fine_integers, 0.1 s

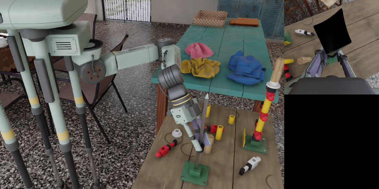R 645 -311 154, 41 -40 -82, -70 -71 0, 26. Base. Camera 463 -884 697, -2 85 -52, 100 1 -2
64518,-31130,15446,25870,-10664,8147,2563,0,0,0

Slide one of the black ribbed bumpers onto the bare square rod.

64518,-31130,10546,25890,-10679,8099,0,-23,0,0
